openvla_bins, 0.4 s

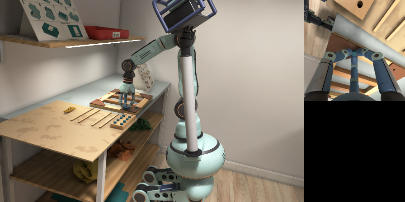R -157 33 1454, -11 95 30, -95 -19 25, 11, tips 0 -15 147, 12 6 146, -10 6 147. Base. Camera 534, 12 -95 -31

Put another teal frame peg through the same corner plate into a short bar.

128 128 128 128 128 128 31 128 123 129 134 131 130 122 132 130 128 128 128
